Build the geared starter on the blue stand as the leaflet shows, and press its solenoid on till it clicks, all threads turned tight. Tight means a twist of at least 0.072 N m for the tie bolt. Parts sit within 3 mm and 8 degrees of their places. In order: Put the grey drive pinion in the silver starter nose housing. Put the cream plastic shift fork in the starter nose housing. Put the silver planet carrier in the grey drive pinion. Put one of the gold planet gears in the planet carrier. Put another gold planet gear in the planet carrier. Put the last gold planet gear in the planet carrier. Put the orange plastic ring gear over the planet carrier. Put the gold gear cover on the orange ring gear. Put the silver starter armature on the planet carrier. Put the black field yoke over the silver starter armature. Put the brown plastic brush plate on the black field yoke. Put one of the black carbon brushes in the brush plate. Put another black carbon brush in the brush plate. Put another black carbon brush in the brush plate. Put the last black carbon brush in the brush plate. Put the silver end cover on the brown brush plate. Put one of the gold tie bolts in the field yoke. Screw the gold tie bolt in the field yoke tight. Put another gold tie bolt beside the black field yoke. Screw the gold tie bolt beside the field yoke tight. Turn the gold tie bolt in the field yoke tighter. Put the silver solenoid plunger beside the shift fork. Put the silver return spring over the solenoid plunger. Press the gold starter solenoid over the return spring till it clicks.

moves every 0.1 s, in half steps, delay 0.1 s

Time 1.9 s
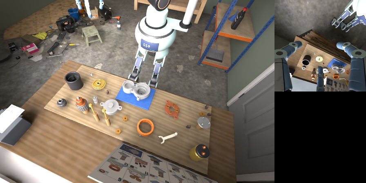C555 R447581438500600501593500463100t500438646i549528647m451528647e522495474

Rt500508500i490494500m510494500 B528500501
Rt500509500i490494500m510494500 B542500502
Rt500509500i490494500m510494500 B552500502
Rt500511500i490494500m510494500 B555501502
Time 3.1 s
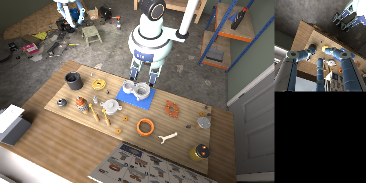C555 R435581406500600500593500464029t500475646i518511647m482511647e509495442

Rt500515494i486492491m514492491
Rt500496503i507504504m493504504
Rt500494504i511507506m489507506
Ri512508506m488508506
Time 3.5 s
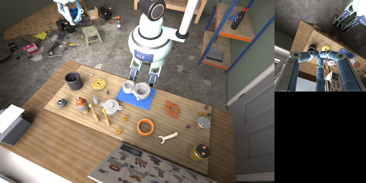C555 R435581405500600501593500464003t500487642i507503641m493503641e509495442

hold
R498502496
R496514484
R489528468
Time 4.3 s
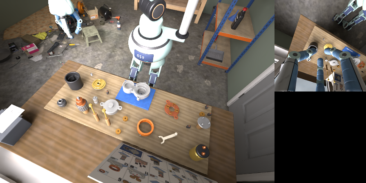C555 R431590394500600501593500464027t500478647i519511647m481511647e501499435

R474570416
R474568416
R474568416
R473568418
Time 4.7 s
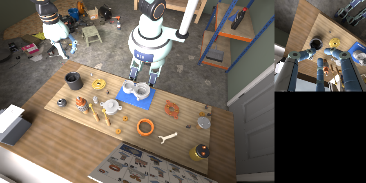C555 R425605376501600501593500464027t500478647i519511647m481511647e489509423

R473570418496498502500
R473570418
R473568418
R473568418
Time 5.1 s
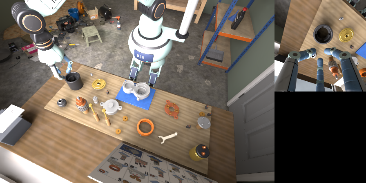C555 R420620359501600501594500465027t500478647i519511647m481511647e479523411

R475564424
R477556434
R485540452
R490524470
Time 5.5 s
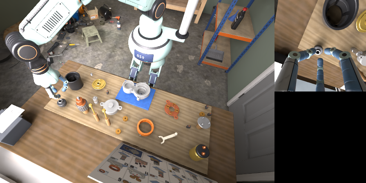C555 R415632344500600501594500465027t500478647i519511647m481511647e472542400

R494510485
hold
R500500500
hold
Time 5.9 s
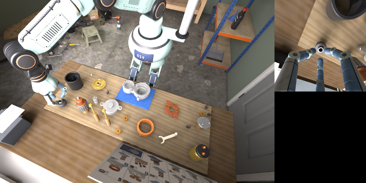C555 R413637338500600500594500465027t500478647i519511647m481511647e471548397

hold
hold
hold
R503516501
R503532501
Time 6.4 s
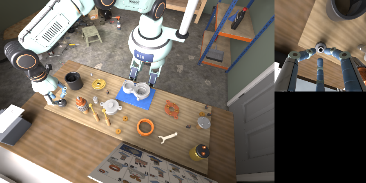C555 R413637338500600500594500465027t500478647i519511647m481511647e471547398

R503532501
R500524500
R500514500
hold
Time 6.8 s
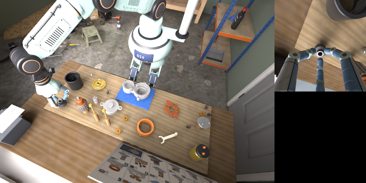C555 R414643338500600500594500465027t500478647i519511647m481511647e470550397

hold
R500500500
R500502500
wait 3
R500502500
R500504500
Ri499499500
hold
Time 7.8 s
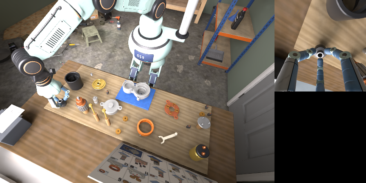C555 R414644338500600500594500465028t500478647i519511647m481511647e470550397

hold
Rt500505500
hold
Rt500506500i500500499
Rt500503499i496498499m503498499
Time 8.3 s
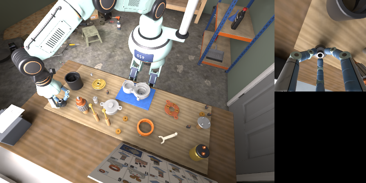C555 R413644338500600500594500465026t500481647i519511647m481511647e470550397

Rt500508496i489494495m510494495
Rt500512493i483490491m516490491
Rt500508496i489493495m510494495
Rt500503499i497498499m504497499
Rt500504499i496498499m505497498
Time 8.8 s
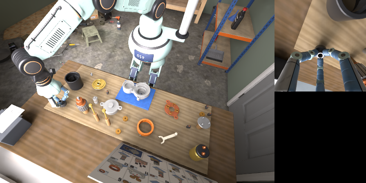C555 R413644338500600500594500465016t500485645i514508644m486509644e470550397

Rt500505498i495498498m506496497
Rt500506497i493497497m507495496
Rt500507497i492496497m508494496
R502502499i491496496m509493495
Rt500508496i490495495m510493494
Rt500509496i489495495m511492494
Rt500510495i489495494m512492493
Rt500511495i488494494m513491493
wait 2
R502484499
R504462500
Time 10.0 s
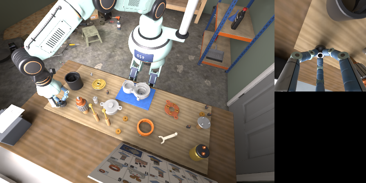C555 R414643338500600500594500465016t500485645i514508645m486508645e470550397

R516438502t500511494i487495493m514490491
R533424506
R555426508
R576438512
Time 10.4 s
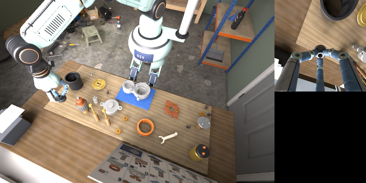C555 R419630339500600500594500465015t500485645i513509645m485507645e474541399

R590452515i488494494
R597466516
R601476515
R602484517
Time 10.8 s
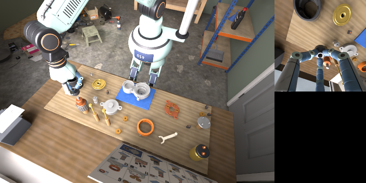C555 R439621342499600499594500465015t500485645i513509645m485507645e486524404

R602490517
R604492516
R604496516
R602498517
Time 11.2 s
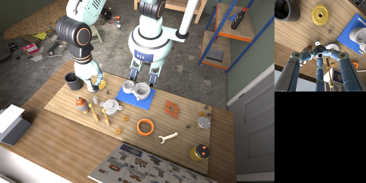C555 R458619345499600500594501465015t500485645i513509645m485507645e498513409

R602498517t499511495i489493494
R602498517
R605500518
R602500517
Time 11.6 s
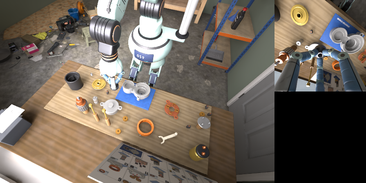C555 R481619349499600500594501465015t500485645i513508645m485507645e508506414

R602500517
R599502516
R592504514
R578508511
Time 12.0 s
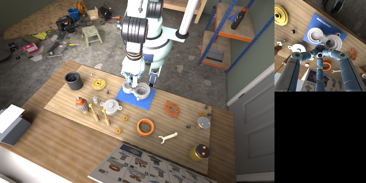C555 R503620353499600500594501465015t500485646i514508645m485507645e516502419

R551514507
R523518504
R507512501t499511494i489494494m515490490
Rt499511494
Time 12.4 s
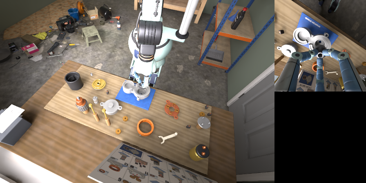C555 R515623355499600500594501465015t500485646i514508645m485507645e520502419

Rt499512494i490494495
Rt499512494
Rt499512494
Rt499512495
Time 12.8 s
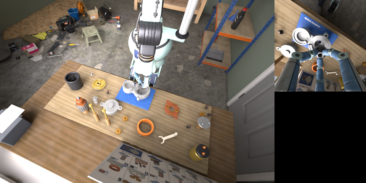C555 R515624355499600500594500465015t500485645i514508645m486507644e520502418

Rt499512494
Rt499512494
Rt499512494
Rt499512494
R500502500t499512494
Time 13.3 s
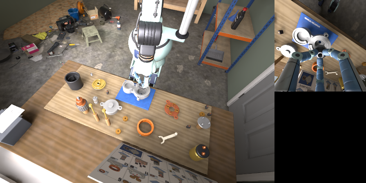C555 R515624355499600500594500465015t500485646i514508645m486507644e520502418

R496512500502500499500t499512494
R494522500t499512494i490495495
R496532500t499512494
R500538500t499512494
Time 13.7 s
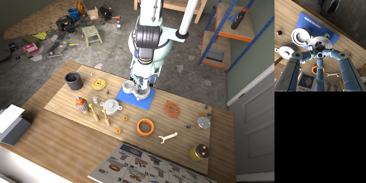C555 R514626355500600501594500465015t500485646i514508645m486507644e519503416

R501534502t499512494
R501524502t499512494
R500510500t499512494
Rt499512493m515489490
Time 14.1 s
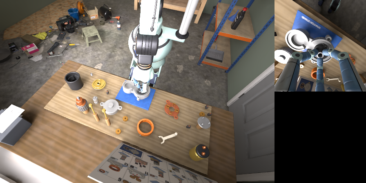C555 R514634355500600501594500465015t500485646i514508645m486507644e519506412

R500498500t499512493
Rt498512494
Ri486492492m513493493
R500502500
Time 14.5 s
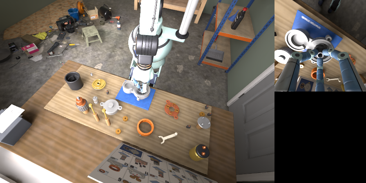C555 R514634355500600501594500465015t500485645i514508645m486507644e519506411

R500508500
R500510500
R500508500
R500508500
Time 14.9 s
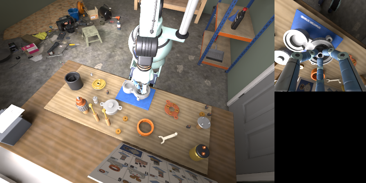C555 R514636355500600501594500465015t500485645i514508645m486508645e518507410

R500510500
R500508500
R500506500
R501504502
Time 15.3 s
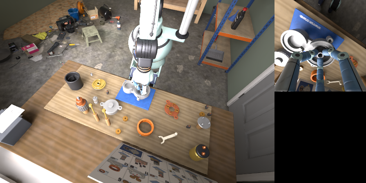C555 R514638355500600501594500465015t500485645i514508645m486508645e518508409

hold
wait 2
R500500500t500506497i493496496m507496496
Rt500501500i499500500m501500500
R500494500t500499500i501501500m499500500
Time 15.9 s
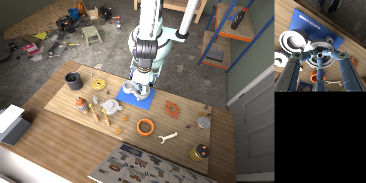C555 R514639355500600501594500465016t500485645i514508645m486508645e518508409

R500482500
R500480500
R500488500t500498500m501500500
Rt500497501i501501501m500501501
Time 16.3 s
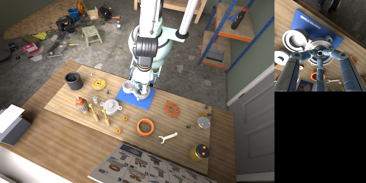C555 R514636355500600500594500465017t500484645i515509645m485508645e518507410

Rt500497501i502501501m499501501
Rm498501501
hold
Rt500499500m499501501
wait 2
R505488491t500502499i498499499m502499499
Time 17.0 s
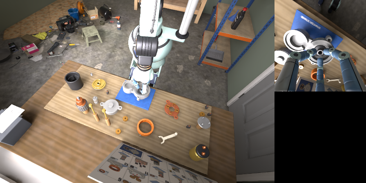C555 R514635355500600501594500465023t500480646i516509646m483510646e518507411

R515476479t500506498i493496497m507495497
R531476459t500503499i497498499m504497498
R544484439t500506498i492496497m508495496
R556496425t500497501i504502502m496502502
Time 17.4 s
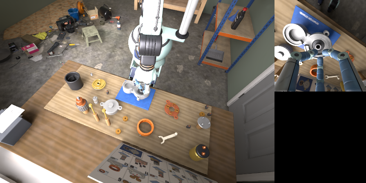C555 R518632350500600500594500465013t500484645i512507644m487507645e520507410

R560504419t500496502
R562510419
R561512417
R561514417
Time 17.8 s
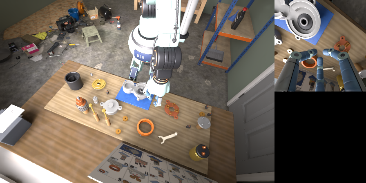C555 R530632333499600501594501465020t500482646i515509646m485509646e525515400

R562516419
R562518419
R560518419
R553520429
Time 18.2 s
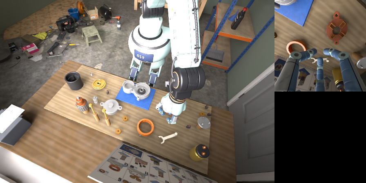C555 R544635315499600501594501465021t500481647i516509646m484509646e532528388

R547522440
R530522457
R518520475
R508510488
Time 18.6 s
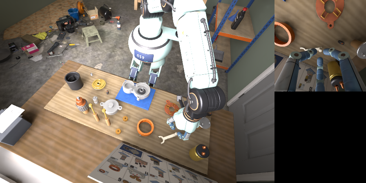C555 R553639302499600501593501465021t500481647i516509646m484509646e538542379

hold
hold
hold
hold
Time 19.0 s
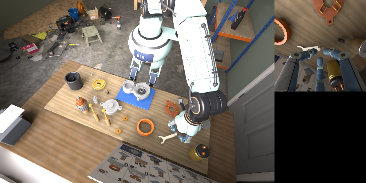C555 R554641301500600501594501465021t500481647i516509646m484509646e539544378

hold
hold
R496516502
R493532503
R493536503
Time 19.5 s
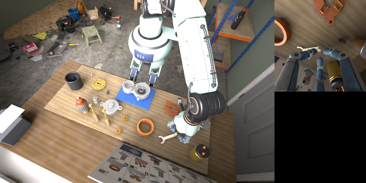C555 R554643301500600501594501465021t500481647i516509646m484509646e538544378

R496530502
R500518500
hold
hold
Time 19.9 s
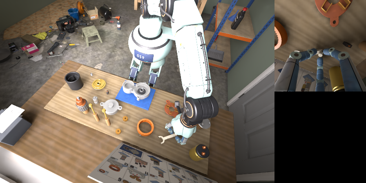C555 R553648301500600501594501465021t500481647i516509646m484509646e538547377

hold
Rt500505500i496498500m504498500
hold
Rt500506500m504498500
Rt500505500i496498500m504498500
Rt500505500i496498500m504498500
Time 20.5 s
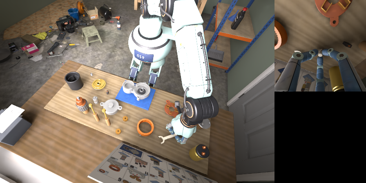C555 R553648301500600501594501465013t500486647i513507646m487507647e538547377

Rt500506500m504498500
Rt500502499i499499499m502499499
Rt500507496i492495495m509495495
Rt500512492i485491490m515491490
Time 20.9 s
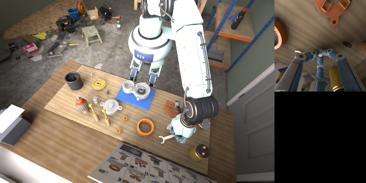C555 R553648301500600500594501465009t500489648i511507647m489506647e538547377

Rt500513492i484490489m516490489
Rt500510494i487492492m513492492
Rt500510495
hold
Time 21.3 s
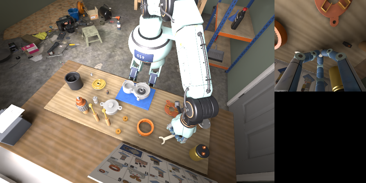C555 R553648301500600501594501465006t500490646i510506646m490506646e538547377

hold
R500482500499500498500
R497462503499504498500
R486442514500524500500
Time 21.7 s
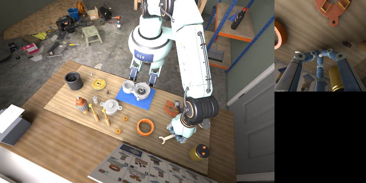C555 R553647301500600500594500465006t500490646i510506646m490506646e538546377

R475432528500548500500
R462438539500572500500t500511494i487492492
R455452549502588499500t500513493i485491491m515491490
R450464553502596499500t500514492i483490489m517490489
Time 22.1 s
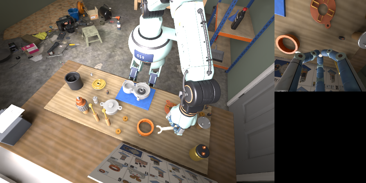C555 R548634306500600499577499436006t500490646i510506646m490506646e534534384

R450474553502596499500t500515492i482490489m517490488
R450482551502596499500
R450488553502596499500
R450492553502596499500
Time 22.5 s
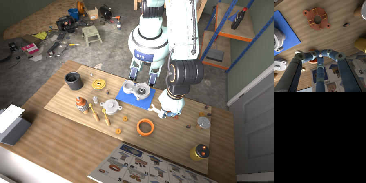C555 R537628318501600499515499401006t500490646i510506646m491506646e529522393

R452492552502596499500
R452494552502596499500
R450496551502596499500
R450498551502596499500
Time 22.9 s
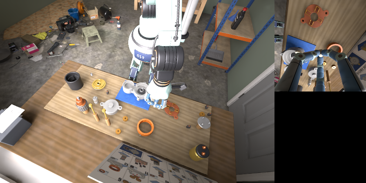C555 R527626329501600499445500416006t500490646i510506646m491506646e524514401

R450498553503596501500
R450498553503596501500
R450496553500596500500
R450496553500598500500
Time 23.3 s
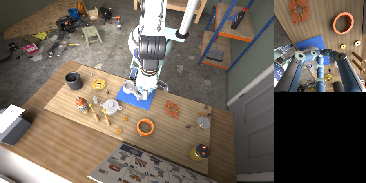C555 R516626341500600500404500473006t500490646i510506646m491506646e519509408

R450498553502598499500
R452502552502596499500
R452502552500594500500
R455502549500586500500
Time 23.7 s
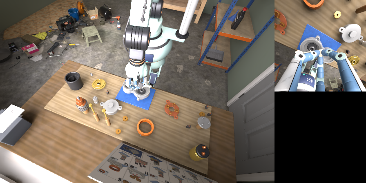C555 R505626352501600499411501545006t500490646i510506646m491506646e516504415

R463506541502574499500
R476514525503548501500
R489520511501522502500
R497514503500508500500t500512494i485491491m514491491
